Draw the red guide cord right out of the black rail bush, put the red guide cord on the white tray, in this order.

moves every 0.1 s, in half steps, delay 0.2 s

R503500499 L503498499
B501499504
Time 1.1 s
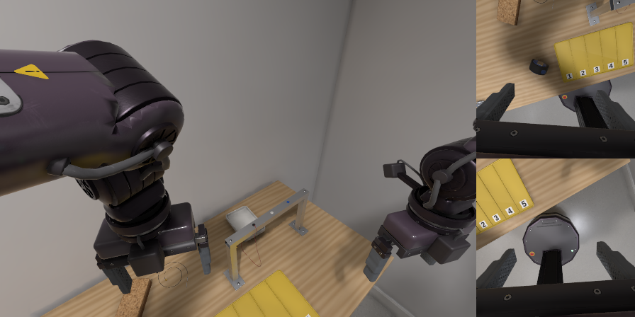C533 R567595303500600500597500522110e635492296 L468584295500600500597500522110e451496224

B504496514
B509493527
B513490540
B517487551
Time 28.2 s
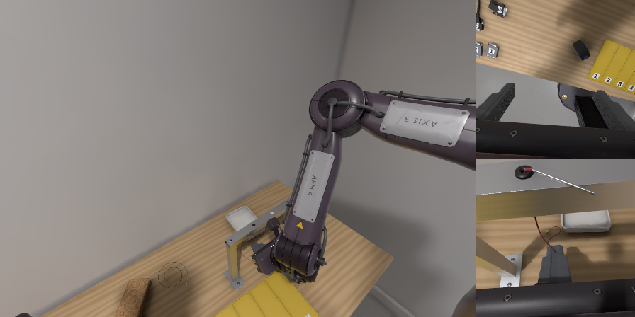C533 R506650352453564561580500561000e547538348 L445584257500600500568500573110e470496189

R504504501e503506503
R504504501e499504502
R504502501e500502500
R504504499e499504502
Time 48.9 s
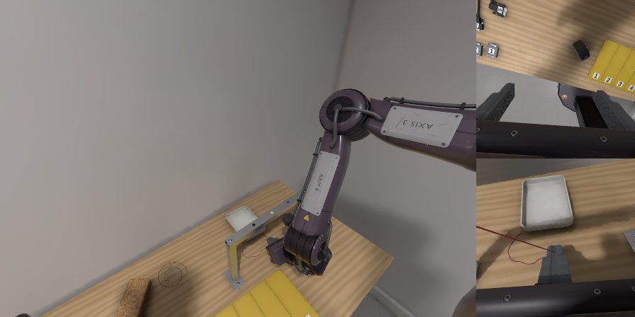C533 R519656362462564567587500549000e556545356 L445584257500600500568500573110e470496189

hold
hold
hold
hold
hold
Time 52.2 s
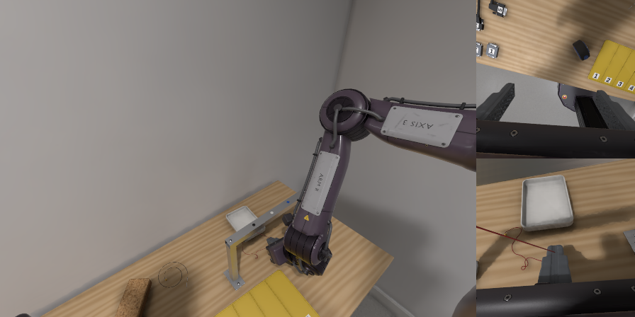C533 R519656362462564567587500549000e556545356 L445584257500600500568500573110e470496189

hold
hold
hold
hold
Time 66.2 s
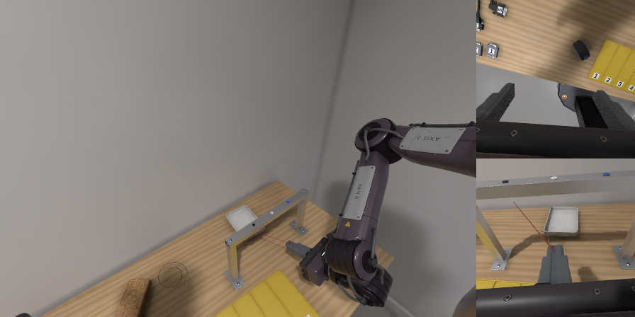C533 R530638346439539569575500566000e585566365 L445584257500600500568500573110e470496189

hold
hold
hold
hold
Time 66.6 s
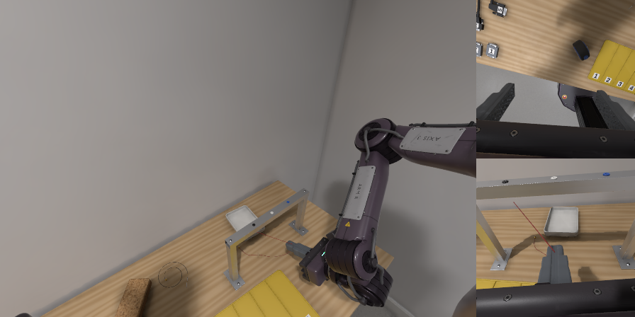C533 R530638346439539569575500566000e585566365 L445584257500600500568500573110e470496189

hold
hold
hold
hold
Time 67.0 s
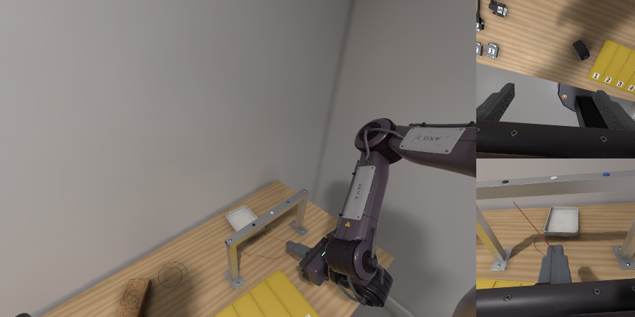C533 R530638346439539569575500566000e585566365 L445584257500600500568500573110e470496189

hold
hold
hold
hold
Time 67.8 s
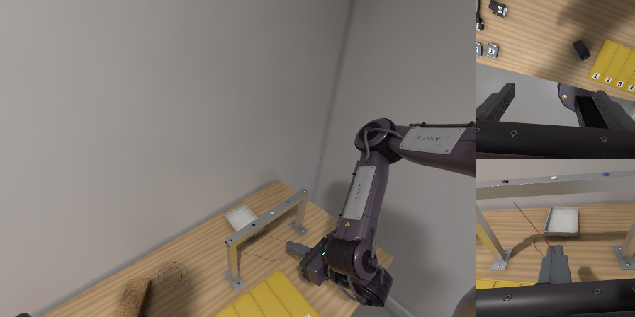C533 R530638346439539569575500566000e585566365 L445584257500600500568500573110e470496189

R493504495479512523500
R492504497479512524500
R492506497477514524500
R492506497476514526500
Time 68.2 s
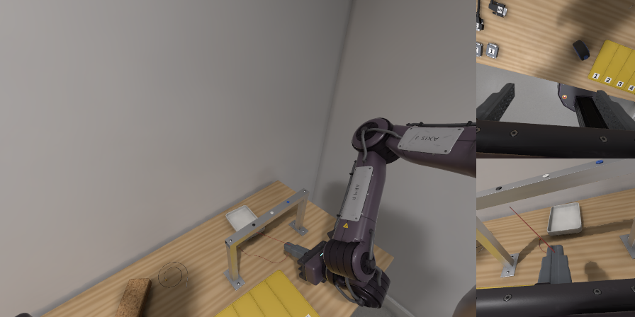C533 R527640346439539569579524556000e582565365 L445584257500600500568500573110e470496189

R491504497476514526500
R492504497476514526500
R492506497477514524500
R491506497477512524500
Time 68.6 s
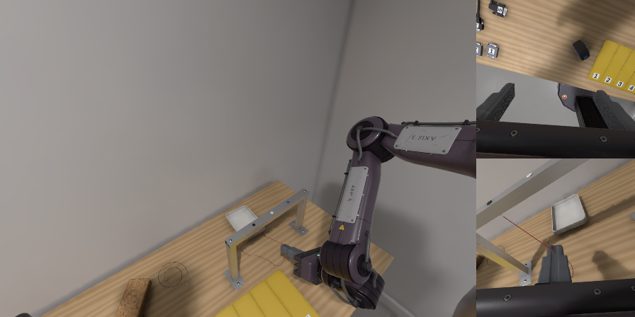C533 R525641345439540568577549541000e578564364 L445584257500600500568500573110e470496189

R492506497476512526500
R492506497476514526500
R490504499477514524500
R487506500475514523500
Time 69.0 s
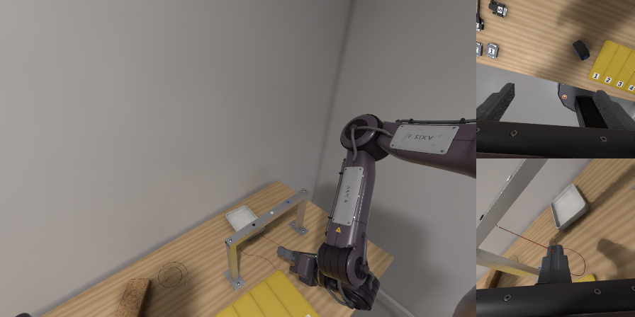C533 R523643345438540567570567525000e573562363 L445584257500600500568500573110e470496189

R483510505474516521500
R480514510473518516500
R475518512472520514500
R471518515471518511500
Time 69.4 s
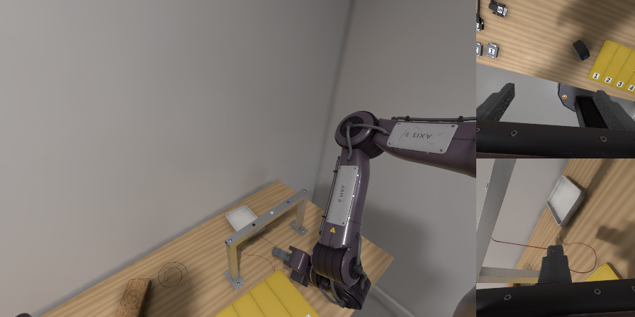C533 R519645346440544567560580502000e569558362 L445584257500600500568500573110e470496189

R469520517471518511500
R465520515471518511500e470462494
R462522512473512510500e464458488
R458520511480504510500e457458479
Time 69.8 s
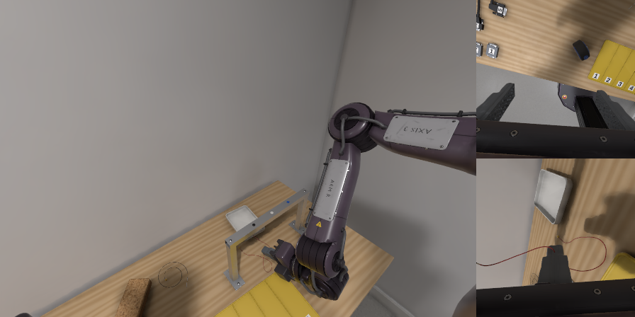C533 R511650350445554564551582475000e563552360 L445584257500600500568500573110e470496189

R455520508486498510500e476474490
R454520505488494511500e515500512
R454520505490490511500e533522520
R458514506492490510500e527528514
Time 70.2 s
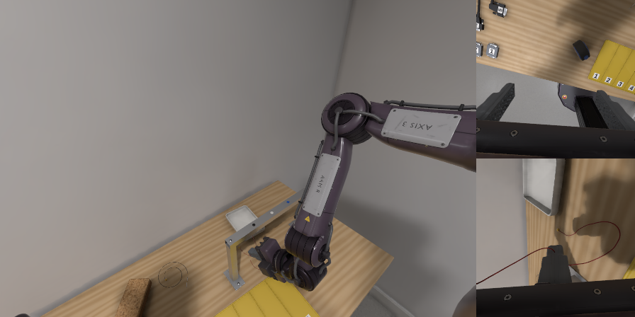C533 R500655351441557557545582465000e560548359 L444584257500600500568500573110e470495189

R475506506495494507500e509516503
Re502504501
hold
hold
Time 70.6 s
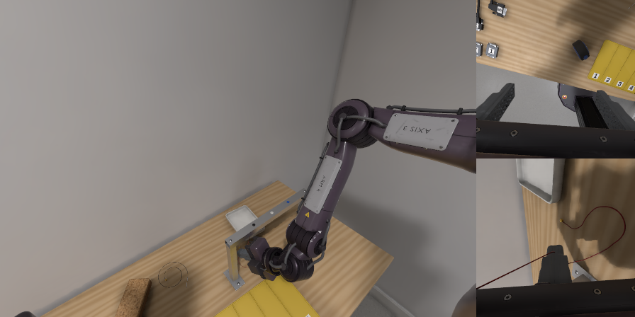C533 R494657353436556553542583463000e563551360 L445584258500600500568500573110e470496189

hold
hold
hold
R503500503
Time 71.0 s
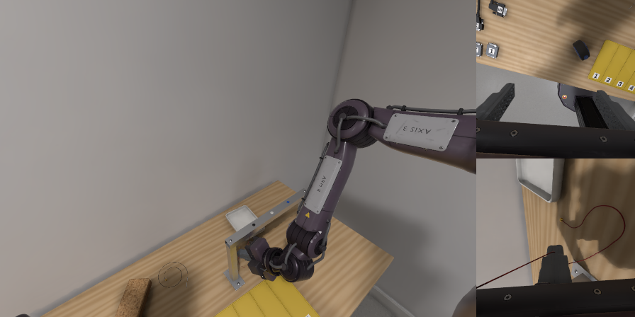C533 R494657353436556552542583463000e563551360 L445584257500600500568500573110e471496189

hold
R502500501
hold
hold
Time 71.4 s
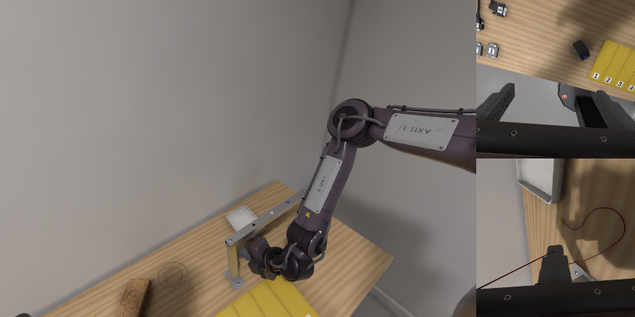C533 R494657353436556553542583463000e563551360 L445584257500600500568500573110e470496189

R492498497497492508500e531522513
R482494498499486516500e549542517
R478488503498482523500e544550509
R472484503500478525500e531542502
R470484502501476528500e518538496
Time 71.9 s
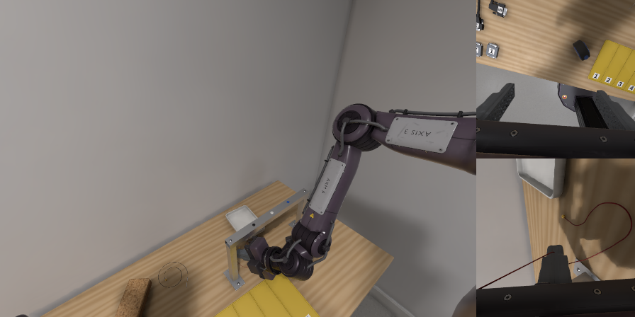C533 R491657352428551547538586465000e571558363 L445584257500600500568500573110e470496189

R468484500500474530500e511534493
R468484500498476529500e508534490
R471484498499476527500e506536487
R472484496499476527500e507538486
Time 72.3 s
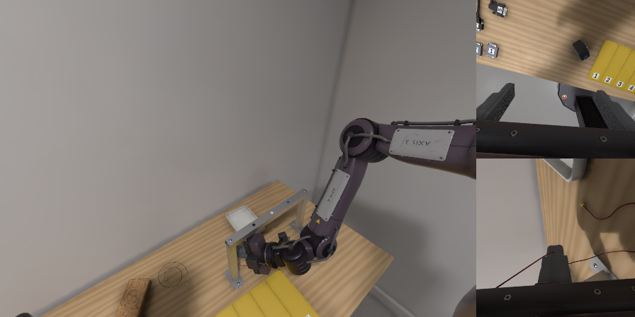C533 R483653353411533531524593471000e574566362 L445584257500600500568500573110e470496189

R474488495496478524500e507536486
R481492493495482515500e508526490
R486496491495488507500e506516494
R491500489495492502500e505508498
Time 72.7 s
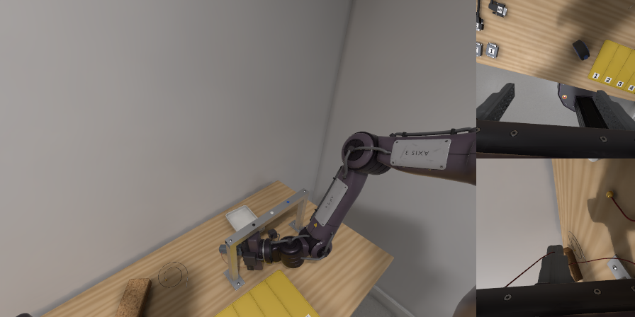C533 R477650352403519517513595472000e576572359 L445584257500600500568500573110e470496189

R491502489494492500500e505508498
R491502489492492499500e505508498
R493502489494492500500e503504499
Re501506498
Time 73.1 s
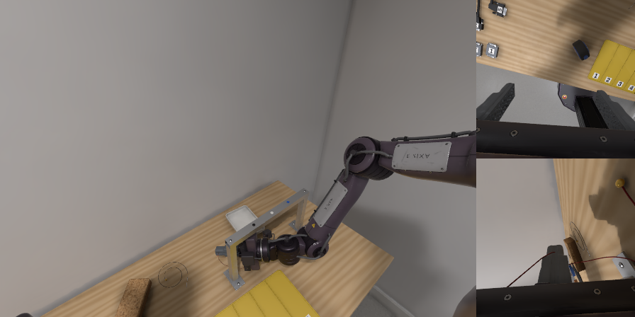C533 R475650350402517509514594468000e578574359 L445584257500600500568500573110e470495189

R498500499498498499500
hold
hold
hold
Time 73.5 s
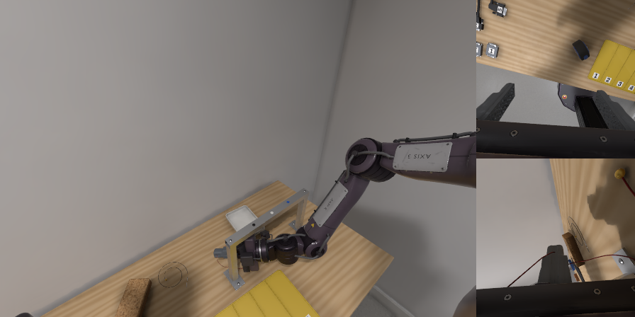C533 R475651349402517507514593467000e578575359 L445584257500600500568500573110e470496189

hold
hold
hold
hold
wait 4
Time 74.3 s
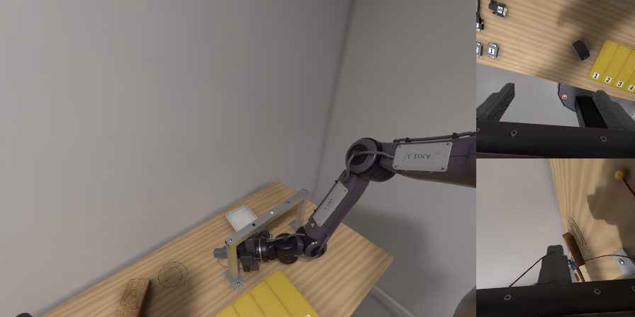C533 R475651349402517506514593467000e578575359 L445584257500600500568500573110e470496189

hold
hold
hold
hold
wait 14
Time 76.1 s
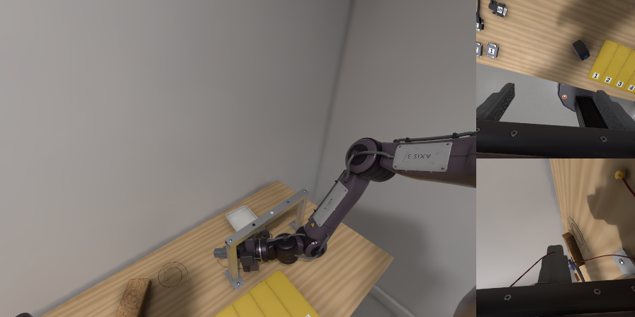C533 R475651349402517507514593467000e578575359 L445584257500600500568500573110e470496189

hold
hold
hold
hold
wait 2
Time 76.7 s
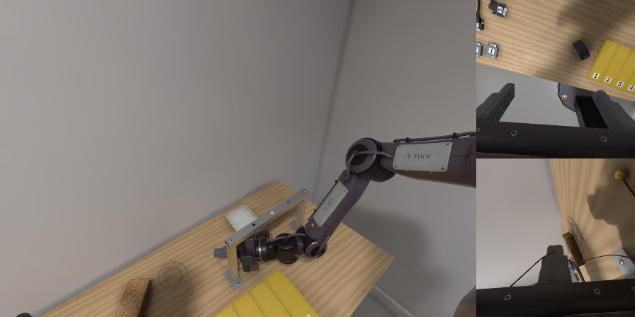C533 R475651349402517506514593467000e578575359 L445584257500600500568500573110e470496189

hold
hold
hold
hold
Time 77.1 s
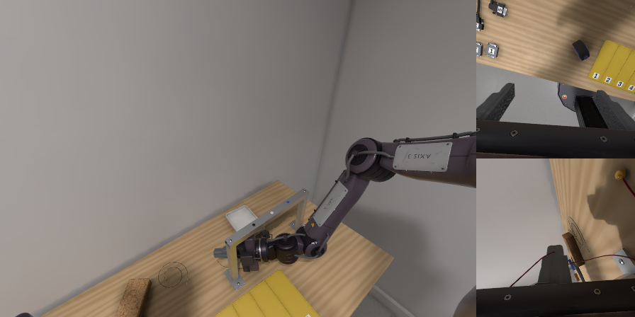C533 R475651349402517506514593467000e578575359 L445584257500600500568500573110e470496189

hold
hold
hold
hold
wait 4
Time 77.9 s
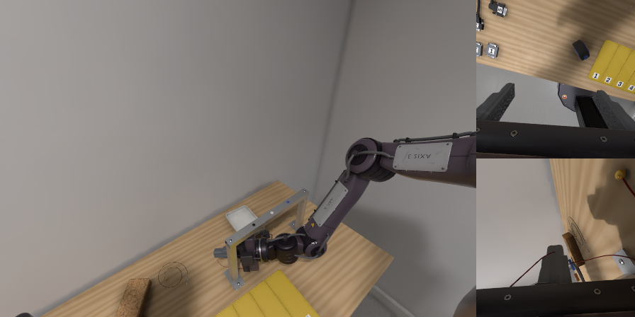C533 R475651349402517506514593467000e578575359 L445584257500600500568500573110e470496189

hold
hold
hold
hold
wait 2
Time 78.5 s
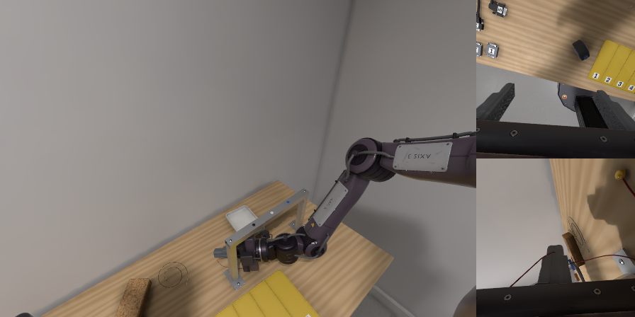C533 R475651349402517506514593467000e578575359 L445584257500600500568500573110e470496189

hold
hold
hold
hold
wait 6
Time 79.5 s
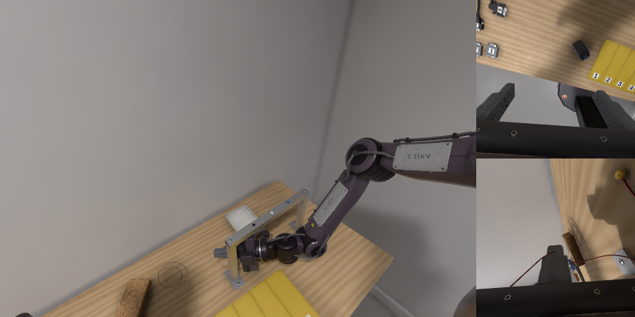C533 R475651349402517506514593467000e578575359 L445584257500600500568500573110e470496189

hold
hold
hold
hold
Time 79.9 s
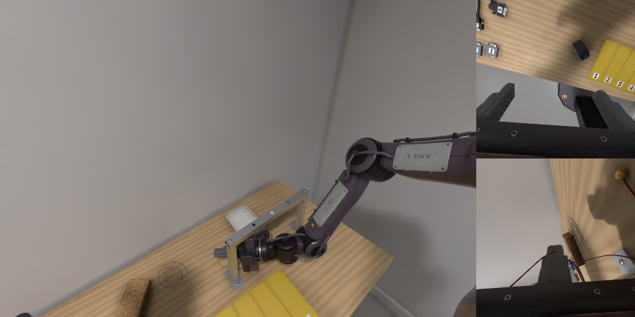C533 R475651349402517506514593467000e578575359 L445584257500600500568500573110e470496189

hold
hold
hold
hold
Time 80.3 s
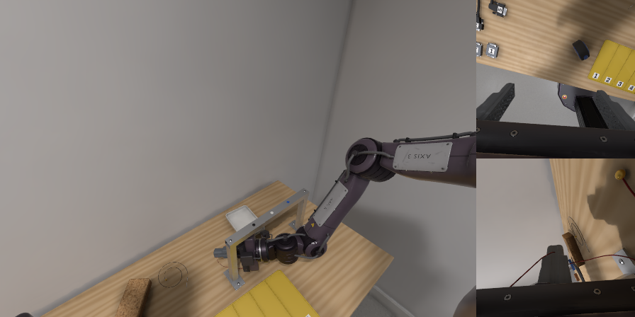C533 R475651349402517506514593467000e578575359 L445584257500600500568500573110e470496189

hold
hold
hold
hold
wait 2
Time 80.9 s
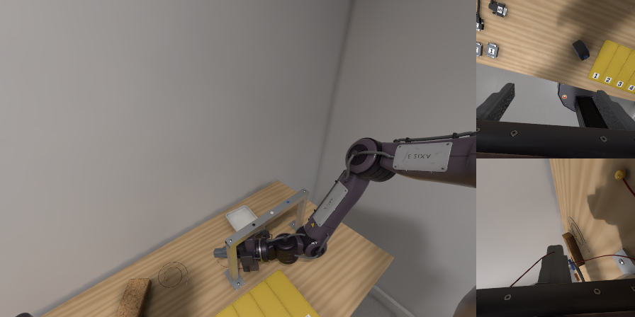C533 R475651349402517506514593467000e578575359 L445584257500600500568500573110e470496189

hold
hold
hold
hold
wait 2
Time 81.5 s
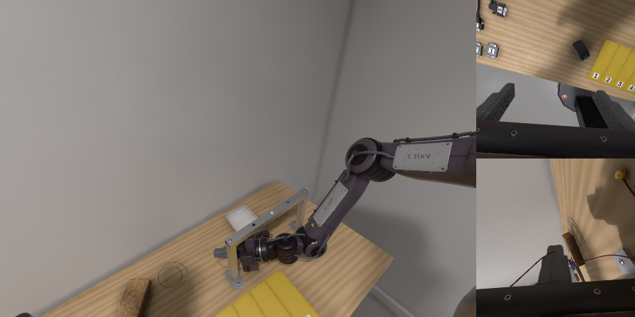C533 R475651349402517506514593467000e578575359 L445584257500600500568500573110e470496189

hold
hold
hold
hold
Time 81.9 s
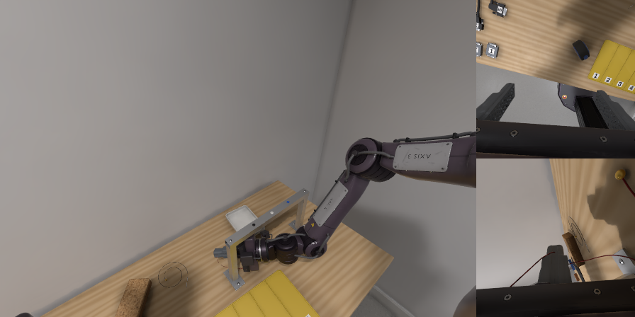C533 R475651349402517506514593467000e578575359 L445584257500600500568500573110e470496189

hold
hold
hold
hold
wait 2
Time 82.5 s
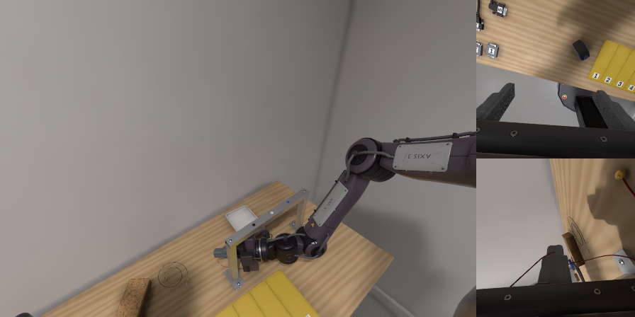C533 R475651349402517506514593467000e578575359 L445584257500600500568500573110e470496189

hold
hold
hold
hold
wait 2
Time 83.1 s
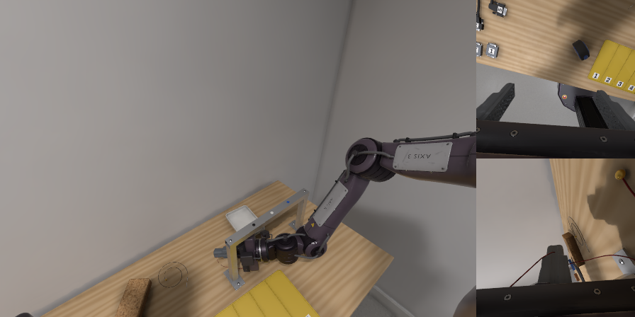C533 R475651349402517506514593467000e578575359 L445584257500600500568500573110e470496189

hold
hold
hold
hold
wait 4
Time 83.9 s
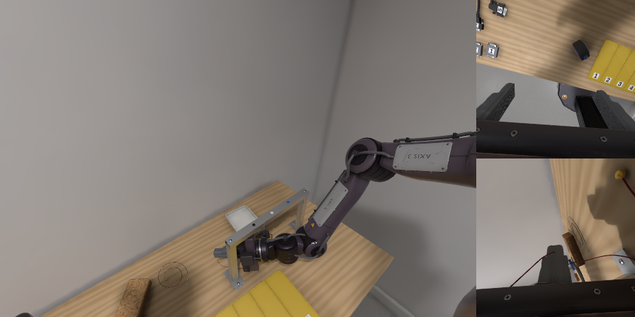C533 R475651349402517506514593467000e578575359 L445584257500600500568500573110e470496189

hold
hold
hold
hold
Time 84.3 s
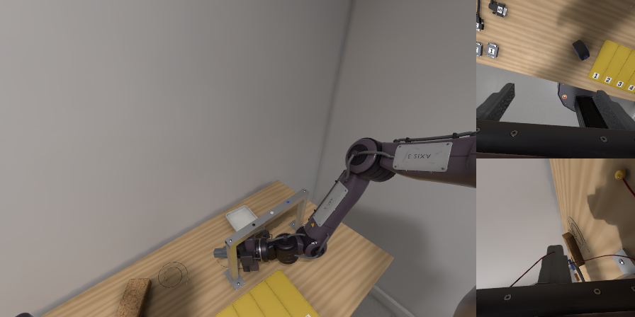C533 R475651349402517506514593467000e578575359 L445584257500600500568500573110e470496189

hold
hold
hold
hold
hold
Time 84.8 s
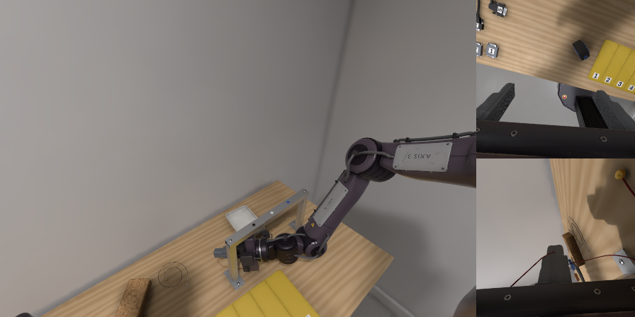C533 R475651349402517506514593467000e578575359 L445584257500600500568500573110e470496189

hold
hold
hold
hold
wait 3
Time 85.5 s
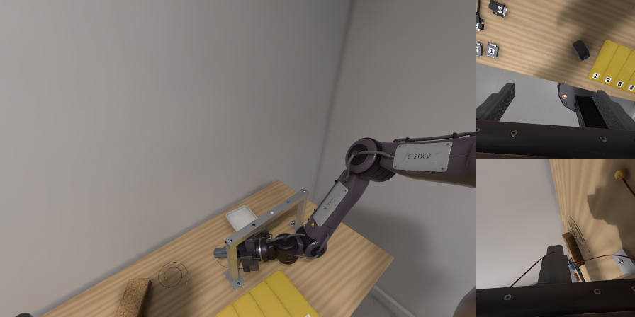C533 R475651349402517506514593467000e578575359 L445584257500600500568500573110e470496189

hold
hold
R506498508504506499500
R511498517510514497500
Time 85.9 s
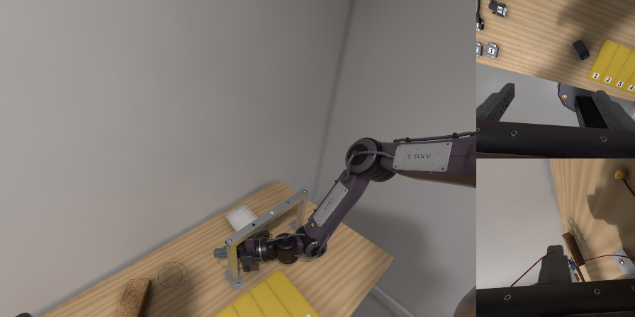C533 R475651349402517506514593467000e578575359 L445584257500600500568500573110e470496189

R518500517509520493500
R523502514507522486500e490478509
R528508510505524479500e483466511
R530512504502524475500e490470511
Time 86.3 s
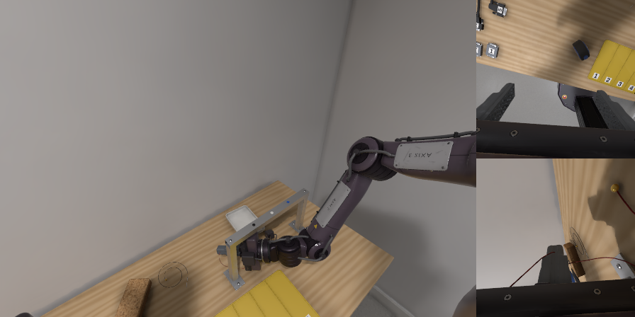C533 R479651353406524523517594472000e578573360 L445584257500600500568500573110e470496189

R532516498498524474500
R534514499499526472500
R536512500501526473500
R539512499500524475500
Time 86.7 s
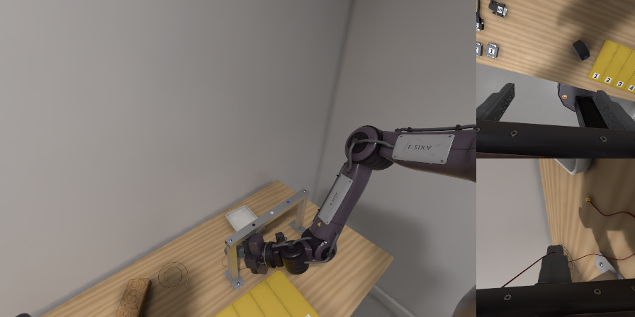C533 R485654353416539538528590468000e579568363 L445584257500600500568500573110e470496189

R542504495500520481500
R545496492500512487500
R541492493500506494500
R534490495502502501524
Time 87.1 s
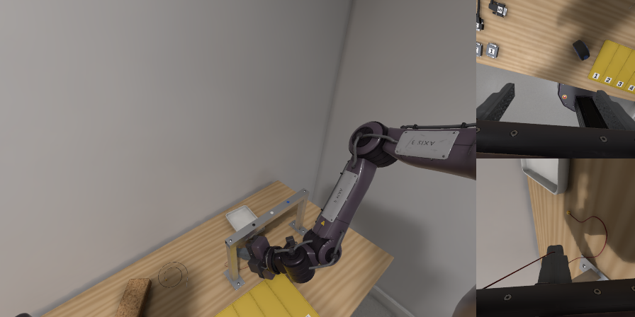C533 R494655352429551549536586463000e582566364 L445584257500600500568500573110e470496189

R520492496
hold
hold
hold
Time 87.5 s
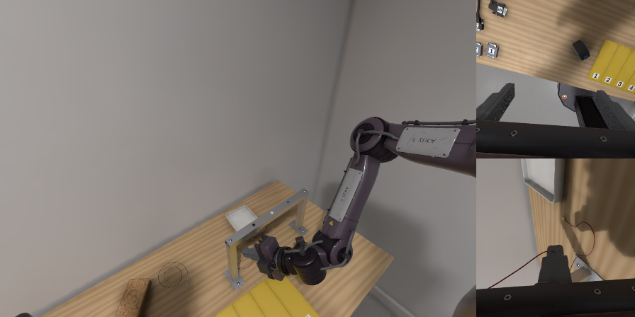C533 R498654351430550550536586464000e581564365 L445584257500600500568500573110e470496189

hold
hold
hold
R504498499497502501500
